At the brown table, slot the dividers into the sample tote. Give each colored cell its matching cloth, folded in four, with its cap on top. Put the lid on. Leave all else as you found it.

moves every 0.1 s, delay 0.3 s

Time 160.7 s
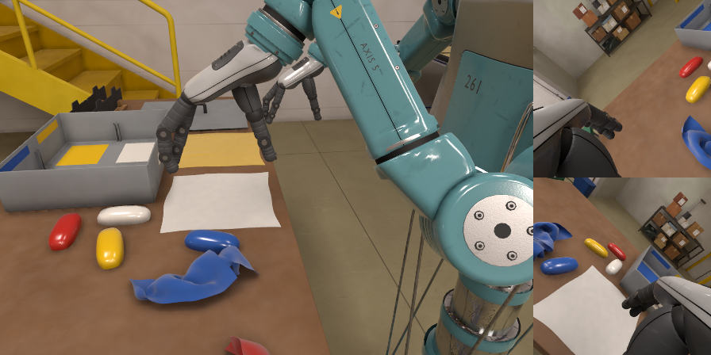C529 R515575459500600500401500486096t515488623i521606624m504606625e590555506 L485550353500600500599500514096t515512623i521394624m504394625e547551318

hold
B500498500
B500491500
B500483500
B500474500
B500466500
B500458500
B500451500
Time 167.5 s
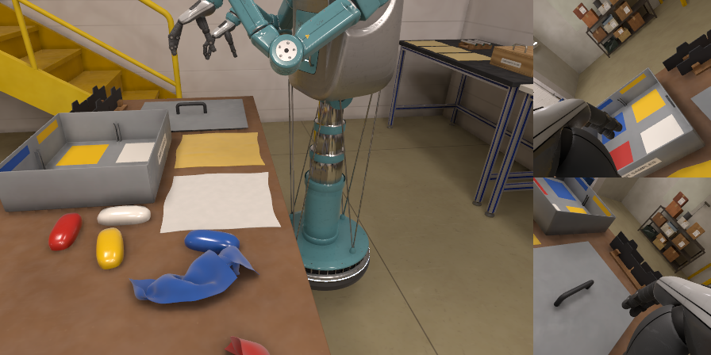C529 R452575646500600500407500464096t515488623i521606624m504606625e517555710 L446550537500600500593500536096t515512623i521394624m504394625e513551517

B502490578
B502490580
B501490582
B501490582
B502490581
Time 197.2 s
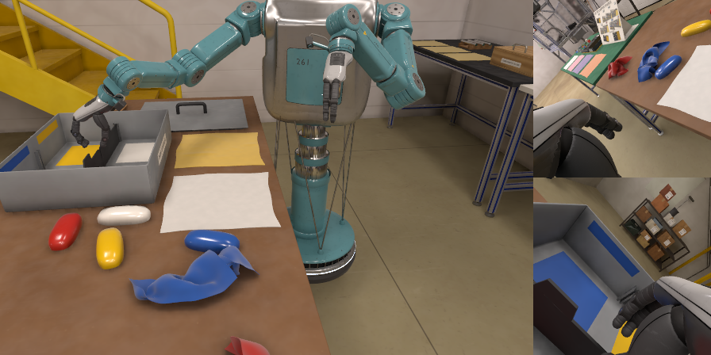C529 R378603491493599507401493490031t516524624i521570625m504570625e435567557 L539576477500600500519500598096t515512623i521394624m504394625e599574515

R490482534498501496500
R487492538499501498500
R486497541
R486499543500501500500
R486498543
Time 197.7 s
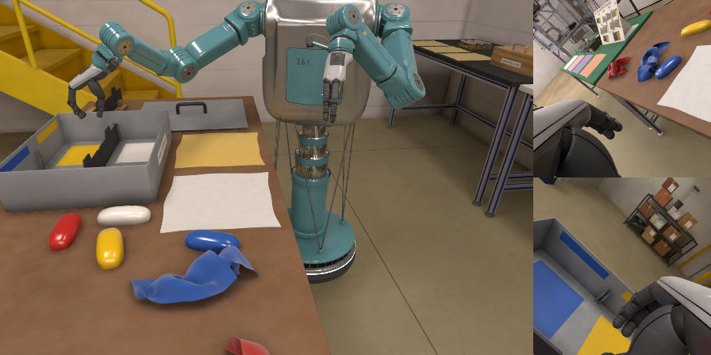C529 R375586504500600500400500490031t516524624i521570625m504570625e428567567 L539576477500600500519500598096t515512623i521394624m504394625e599574515

R485499543e489502537
R485499543501501499500e490500537
R486499543e493501534
R486499543501501500500
R486498543
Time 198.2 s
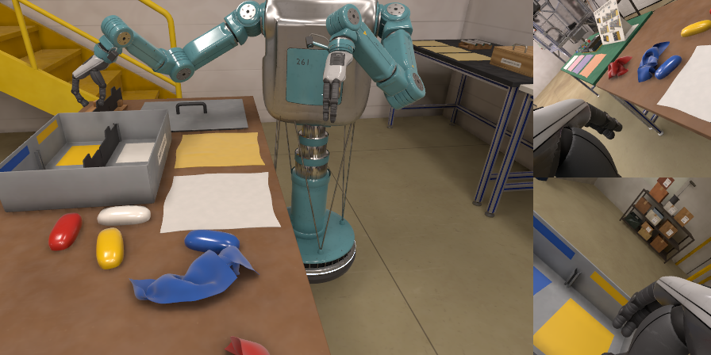C529 R368585526500600499400500491031t516524624i521570625m504570625e421571586 L539576477500600500519500598096t515512623i521394624m504394625e599574515

R486498543500501500500
R486499543
R486500542501501500500
R485499542501502500500
R485499543
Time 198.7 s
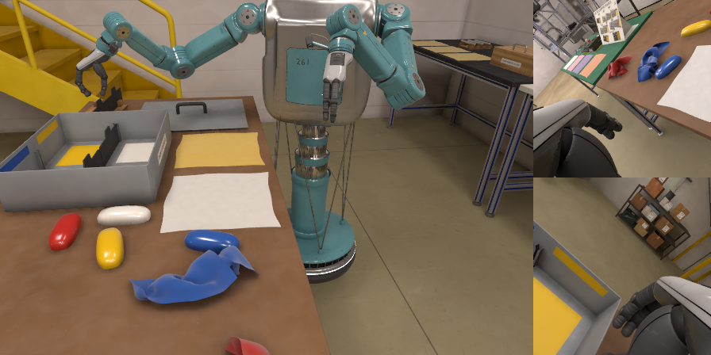C529 R360584548500600499400500493031t516524624i521570625m504570625e420573603 L539576478500600500519500598096t515512623i521394624m504394625e599574515

R486499543
R486500543
R485502542501501500500
R485504542
R485505542500501500500
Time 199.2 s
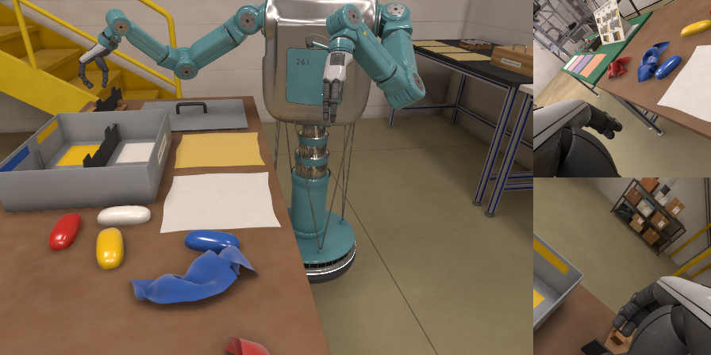C529 R353584571500600499400500494031t516524624i521570625m504570625e422576613 L539576477500600500519500598096t515512623i521394624m504394625e599574515

R485506542500501500500
R486507541
R487509538
R490513527
R494517516
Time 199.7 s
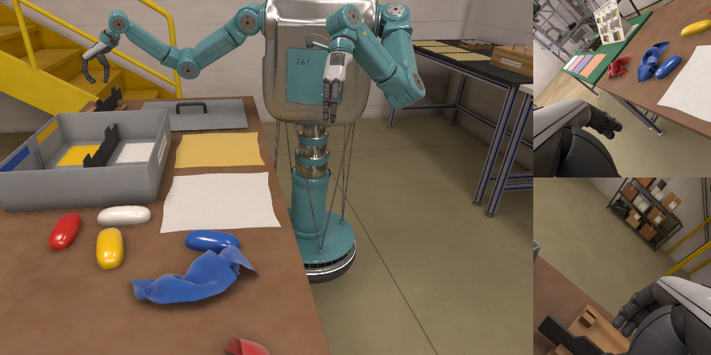C529 R345586593501600499400501496031t516524624i521570625m504570625e425577620 L539576477500600500519500598096t515512623i521394624m504394625e599574515

R497517507
R499514503
R500508501
hold
R500501500500501500500
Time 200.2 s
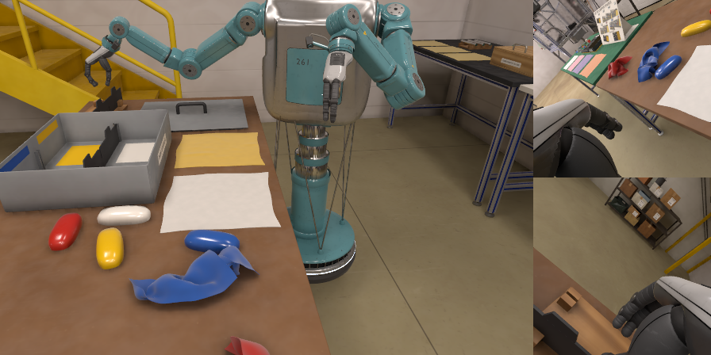C529 R341593606501600500400501496031t516524624i521570625m504570625e426578623 L539576477500600500519500598096t515512623i521394624m504394625e599574515

hold
hold
R500505499
R500512499
R500520499
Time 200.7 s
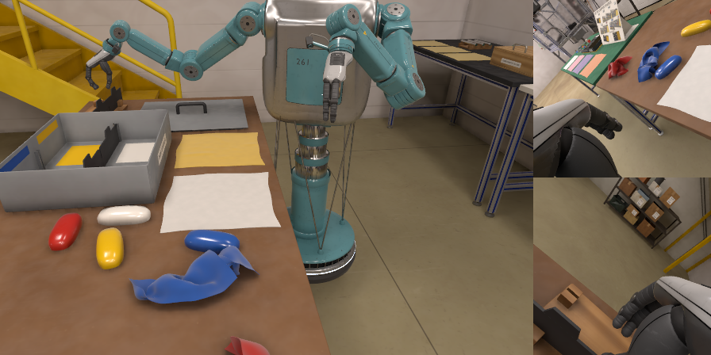C529 R341595606501600500400500497031t516524624i521570625m504570625e427579623 L539576477500600500519500598096t515512623i521394624m504394625e599574515

R499525500
R499528500500499501500
R499528499e508508502
R499523499
R499516500
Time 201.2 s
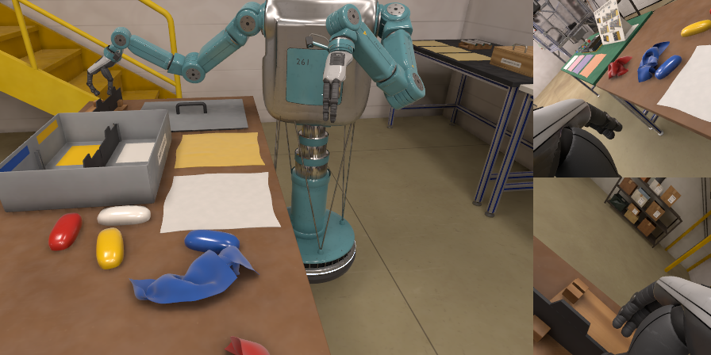C529 R341602606501600500400501497031t516524624i521570625m504570625e429582622 L539576477500600500519500598096t515512623i521394624m504394625e599574515

R499508500
R500503500
hold
hold
Rt500504500i500496500m500495500
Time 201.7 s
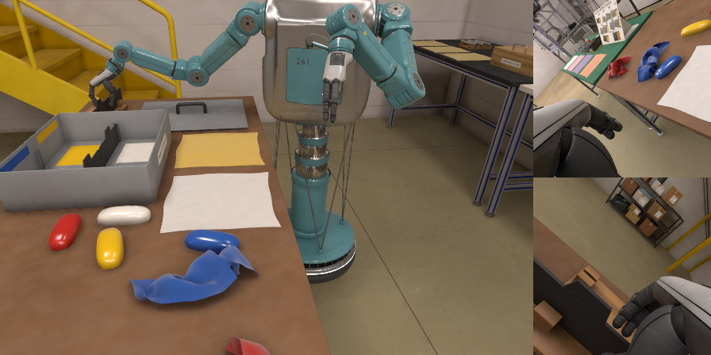C529 R340613606500600500400500496031t516524624i521570625m504570625e432585623 L539576477500600500519500598096t515512623i521394624m504394625e599574515

hold
Rm500495500
Rt499503501i500496501m500495500
Rm500495500
Rt500504500i500495500m500495500
Rt500506500i500493500m500495500
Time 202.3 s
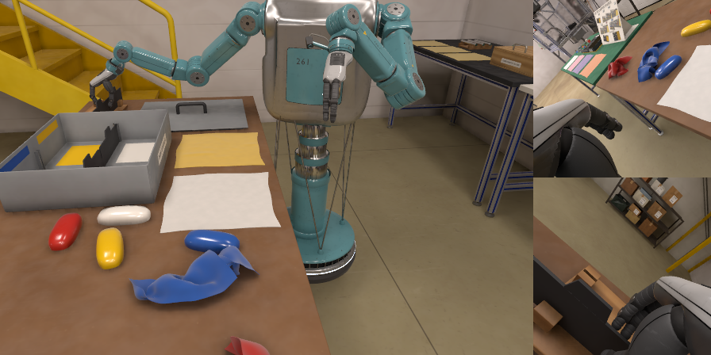C529 R340613606500600500400500496024t516527624i521566625m504565625e432585623 L539576477500600500519500598096t515512623i521394624m504394625e599574515

Rt500506500i500493500m500495500
Rt500505500i500494500m500495500
Rt500506500i500493500m500495500
Rt500506500i500494500m500495500
Rt500506500m500496500
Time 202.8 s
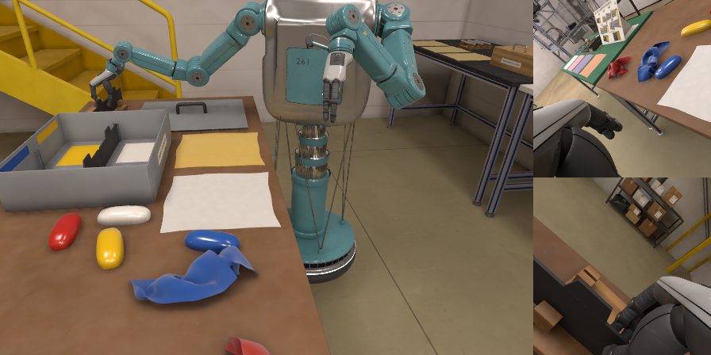C529 R340613606500600500400500496010t515533625i521558626m504558626e432585623 L539576477500600500519500598096t515512623i521394624m504394625e599574515

Rt501508497i499493497m500497498
Rt502521491i498485494m500493496
Rt504533483i497478489m500489493
Rt505535481i498476487m501488493
Rt505535482i497475487m502487493
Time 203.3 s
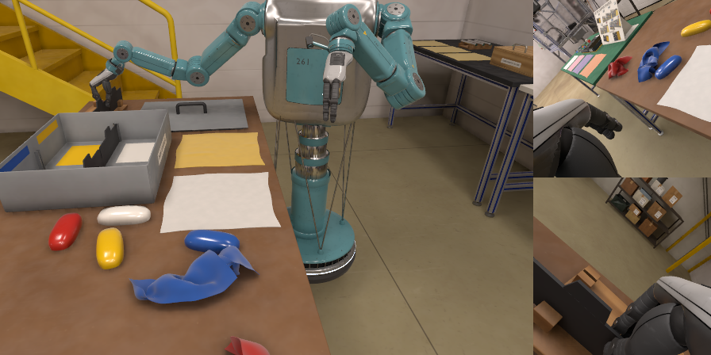C529 R340612606500600500400500496000t515537625i521552626m504553626e432585623 L539576477500600500519500598096t515512623i521394624m504394625e599574515

R500499500
R500495500
R500491500t504535481
R500485500
R500481500
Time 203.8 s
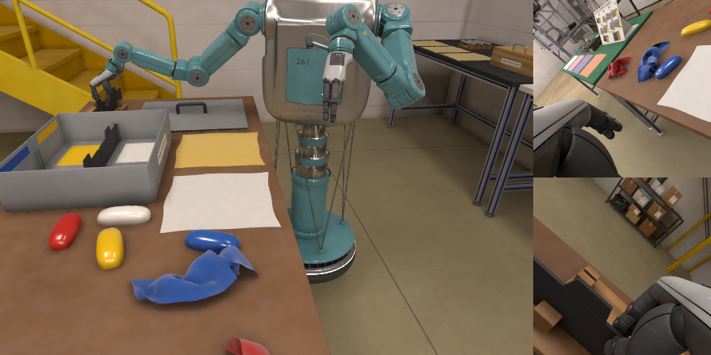C529 R340613606500600500400500496000t516539624i522551626m509552625e432585623 L539576477500600500519500598096t515512623i521394624m504394625e599574515

R500475500501500500500
R501469500
R501464500
R502461500t505535481m496486492
R503461498500499499500
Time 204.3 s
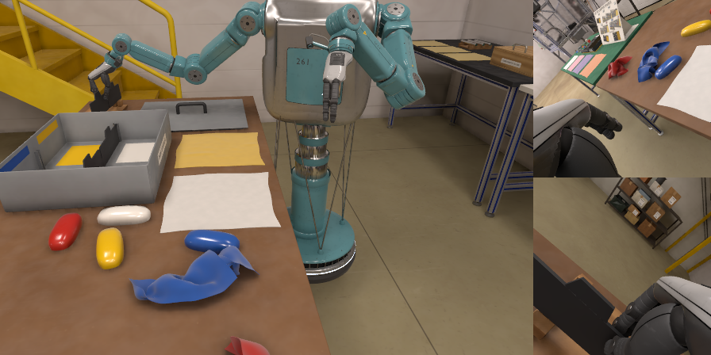C529 R340604606500600500400500496000t516539624i522551626m509552625e430582623 L539576477500600500519500598096t515512623i521394624m504394625e599574515

R505464495500498499500
R508473486500495500500
R512484476500491500500
R515492468500488500500
R517495465500487500500
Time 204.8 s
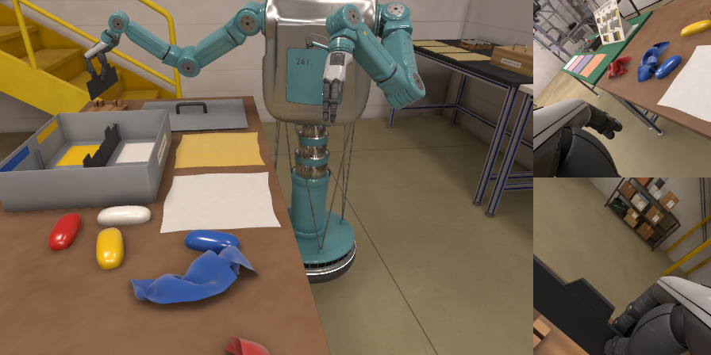C529 R342585605500600500400500495000t516539624i522551626m507552625e424575623 L539576477500600500519500598096t515512623i521394624m504394625e599574515

R517498463500487500500
R517498463500486499500
R518498463500486499500
R518498463500486500500e498499496
R517498463499487500500
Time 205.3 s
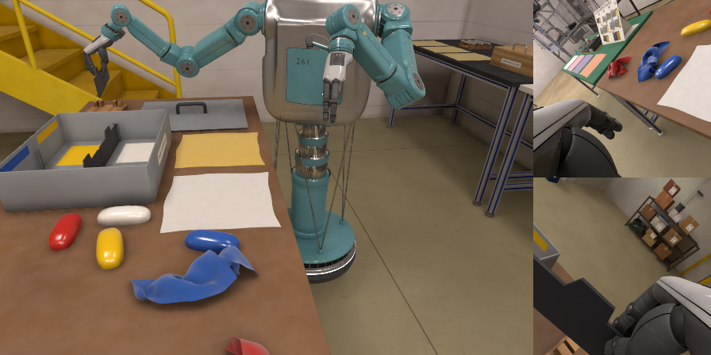C529 R349580589499600501403500475000t516539624i522551626m507552625e424575620 L539576477500600500519500598096t515512623i521394624m504394625e599574515

R517497463499486500500
R517497463500486500500
R517498463500486499500
R517498463499487499500t506535481i496476488
R517498463499486500500
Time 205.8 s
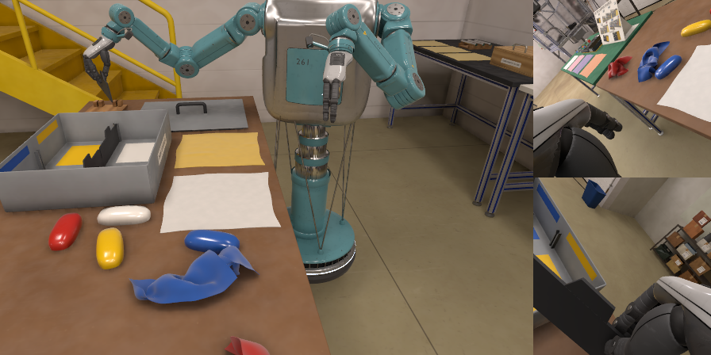C529 R358579569500600500412500452000t516539624i522551626m507552626e423575617 L539576477500600500519500598096t515512623i521394624m504394625e599574515

R516499463500486500500
R515500464500486500500
R513500465499486500500
R513501465499486500500
R513501465499486500500
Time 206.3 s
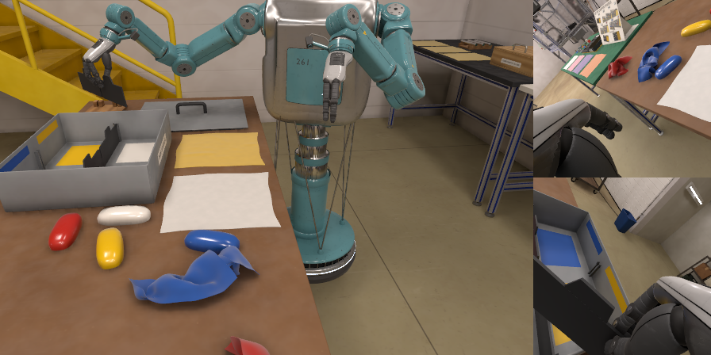C529 R367579549500600501427501431000t516539624i522551626m507552626e420572612 L539576477500600500519500598096t515512623i521394624m504394625e599574515

R513501464500486500500
R512501464500486500500
R512501465499486500500
R513501465499486500500
R513501464499486500500
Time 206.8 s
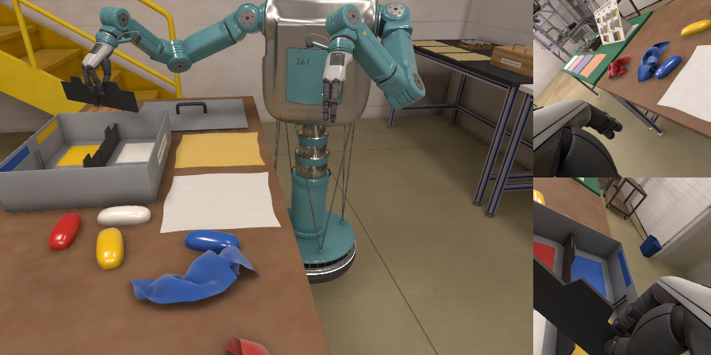C529 R374579531500600501447501415000t516539624i522551626m507552626e417567605 L539576477500600500519500598096t515512623i521394624m504394625e599574515

R513501464499486500500t507535481i496477488m498485491
R513502465499486500500
R512503468500487500500
R510504472500489500500
R507505478500491500500
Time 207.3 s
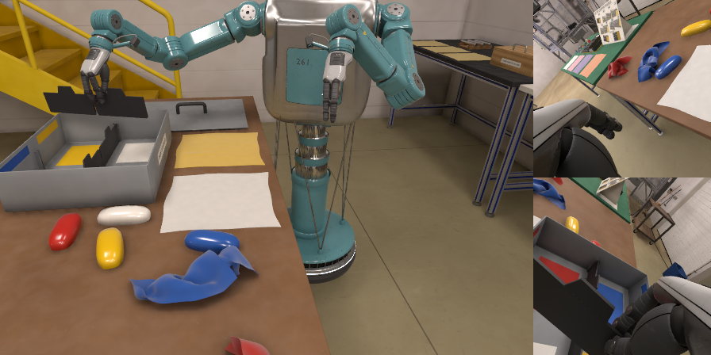C529 R380580512500600501470501405000t516539624i522551626m507552625e416563592 L539576477500600500519500598096t515512623i521394624m504394625e599574515

R506506482499494500500
R504506487499496500500
R503505491500497500500
R501503496
hold
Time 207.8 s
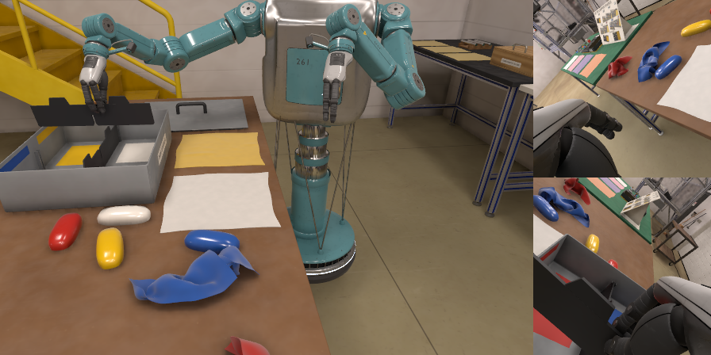C529 R385583498500600501488501401000t516539624i522551626m507552625e419561578 L539576477500600500519500598096t515512623i521394624m504394625e599574515

R500500500499500501500
hold
R500500500500500500500
R500500500500500500500
R500501500499500501500
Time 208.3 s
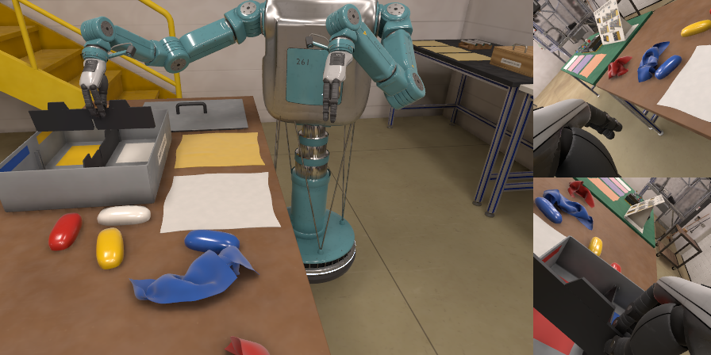C529 R386584496500600500491500400000t516539624i522551626m507552625e420561576 L539576477500600500519500598096t515512623i521394624m504394625e599574515

R500501500498500501500
R500501500498501501500
R500503501497501502500
R500504501496501503500
R499505501496501502500
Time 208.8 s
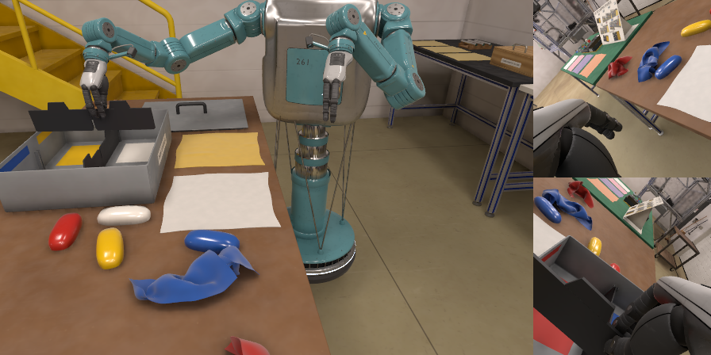C529 R385584496499600499491499400000t516539624i522551626m507552625e420562577 L539576477500600500519500598096t515512623i521394624m504394625e599574515

R499505500497500502500t508535481
R500505500498500501500
R501505500
R500506500
R500506500500500501500
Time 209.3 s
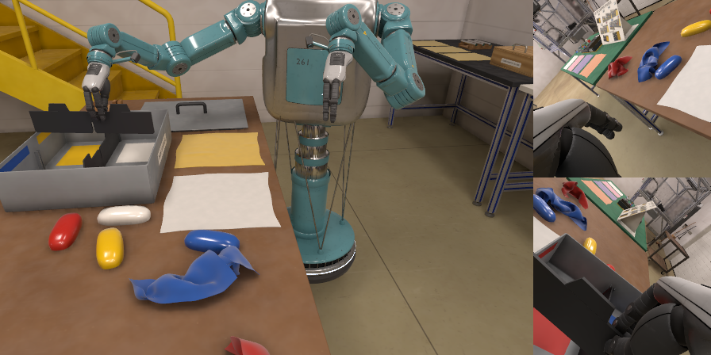C529 R385587496495600493490493401000t516539624i522551626m507552625e420565581 L539576477500600500519500598096t515512623i521394624m504394625e599574515

R500506500
R500506500
R500506500
R500505501500499500500
R500505501499498500500
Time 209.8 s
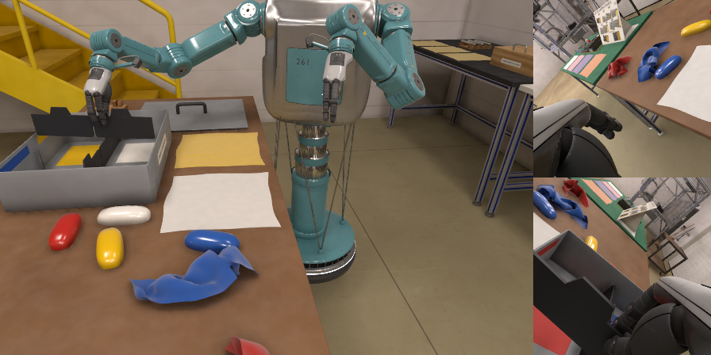C529 R385590496494600492490492401000t517539624i522551626m507552625e420567582 L539576477500600500519500598096t515512623i521394624m504394625e599574515

R500505501499498500500
R500505501500496500500i496478489m499484491
R500504501500495500500
R500504501500495500500m500486492
R500504502500495500500m502492495
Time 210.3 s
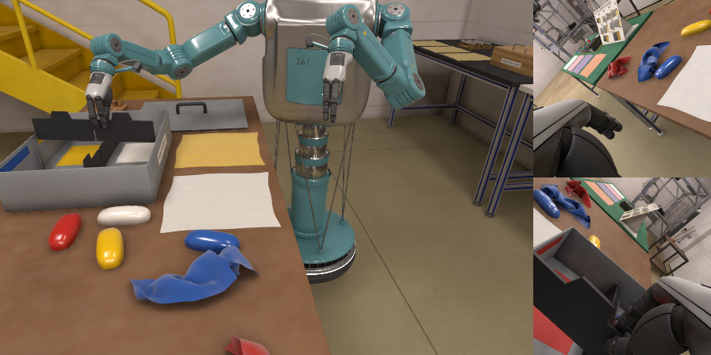C529 R385593496495599491492491401000t517539624i522551626m507552625e421568583 L539576477500600500519500598096t515512623i521394624m504394625e599574515

R500503502500494500500i496476488m502496498
R500503501500494500500
R500503501500496500500t504535481m501491495
R501502501500497500500
R500502501501497500500
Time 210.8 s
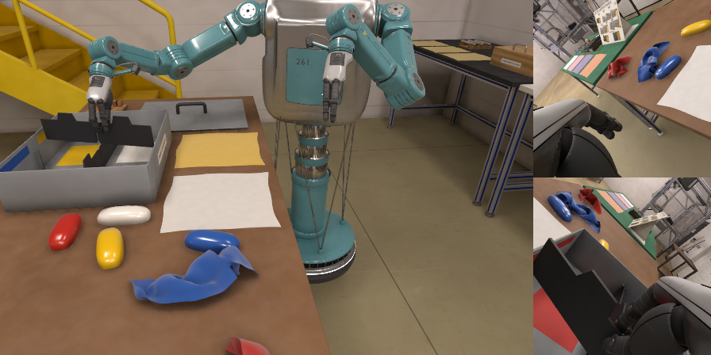C529 R385595497496599491501491400000t519540624i522553626m504550625e421568583 L539576477500600500519500598096t515512623i521394624m504394625e599574515

hold
R500500500500499500500t503534482m501490494
hold
Rm500489493
Rm498487492
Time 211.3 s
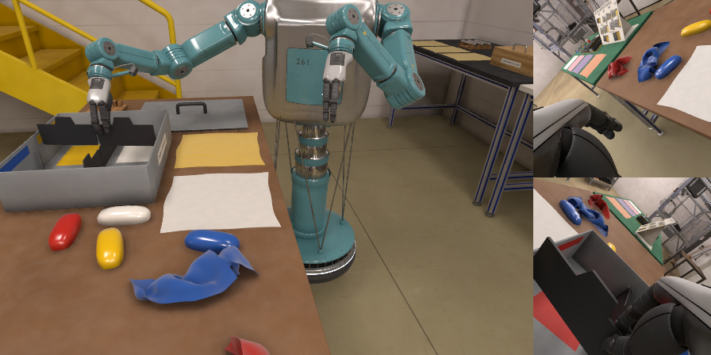C529 R385596497496600491507492401000t519540624i522553626m504551625e421568582 L539576477500600500519500598096t515512623i521394624m504394625e599574515

hold
hold
R500499500500499501500t502535482m499489494
hold
R500499500500498501500
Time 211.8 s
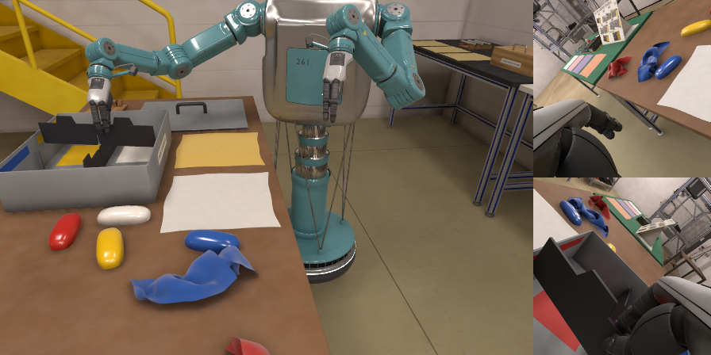C529 R385596497496600491507491401000t519539624i522553626m506550624e421568582 L539576477500600500519500598096t515512623i521394624m504394625e599574515

R500499500500498502500
R500499499500497502500
R500499500500497502500t501535481m500490494
R500499500499497501500
R499500500499497501500m499489493
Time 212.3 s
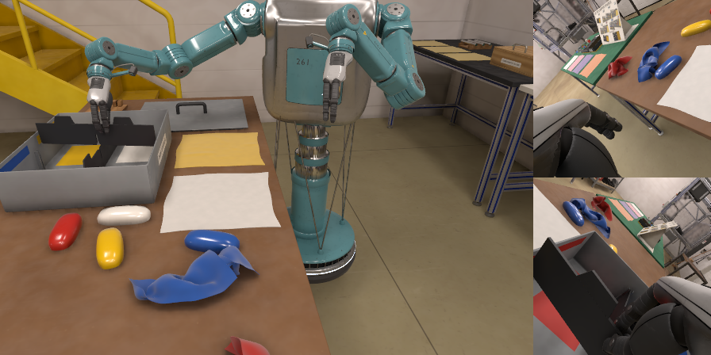C529 R385596497495599491510491401000t518539624i522553626m505550625e421568582 L539576477500600500519500598096t515512623i521394624m504394625e599574515

R499500500500496500500m497487492
R500500500500496500500
R501499500500496500500
R501500501500496500500
R500500500500496500500m498488493
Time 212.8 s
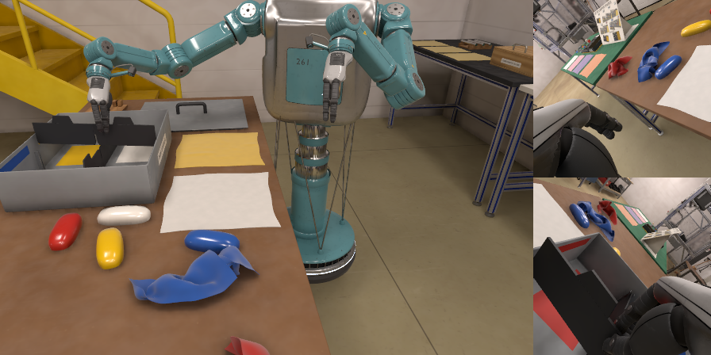C529 R385596497493599490516491402000t518539624i522552626m508550625e421567581 L539576478500600500519500598096t515512623i521394624m504394625e599574515

R500500500500497500500
R500499500500497500500
R500499501500496500500
R500500500500496500500t500535481m497487492
R500500500500497500500
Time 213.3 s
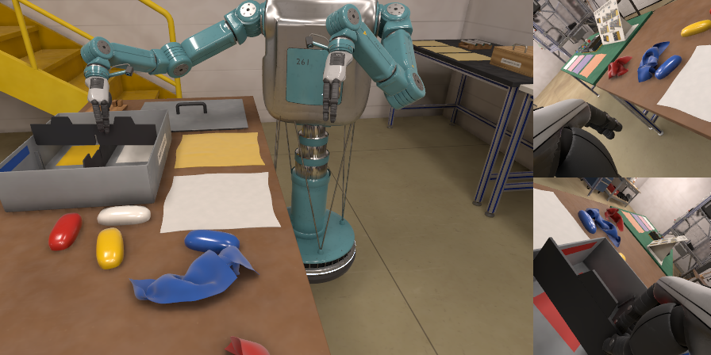C529 R385596497494599489523491403000t518539624i522552626m508550625e421566580 L539576477500600500519500598096t515512623i521394624m504394625e599574515

R500499500500497501500m498488493
Rm500491495
R499500500500499500500m500493496
R499500500500499500500
Rm500492495
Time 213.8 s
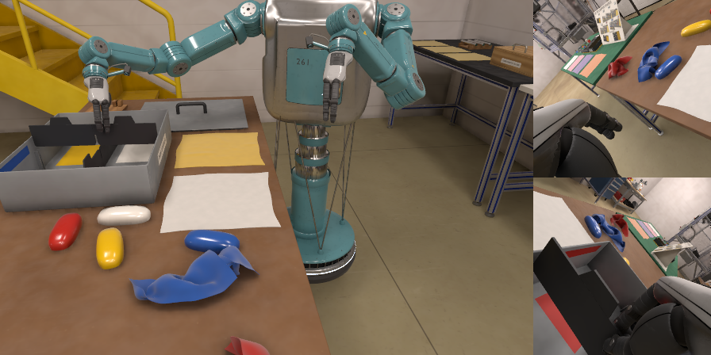C529 R385596497495599489529491405000t518539624i522553626m504550624e421565578 L539576477500600500519500598096t515512623i521394624m504394625e599574515

Rt500534481m501493496
hold
hold
hold
hold
R500500500500499500500t499534482i496474487
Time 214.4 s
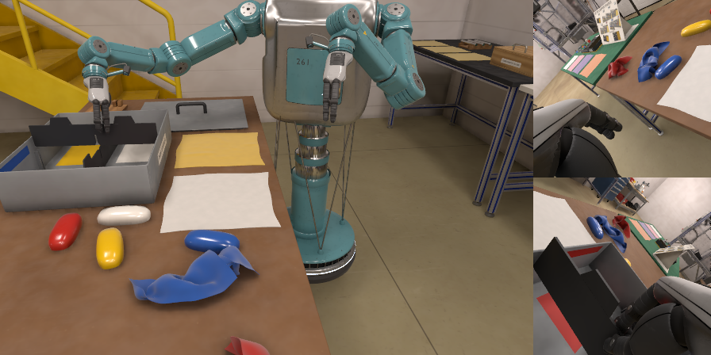C529 R385596497495599489530491405000t518540624i522553626m503550625e421564578 L539576477500600500519500598096t515512623i521394624m504394625e599574515

R500501501
R500501501500498500500
R499501500
R499501500500498500500
R499501500500498500500t498534482
R499501501499498500500
R499502501499498501500
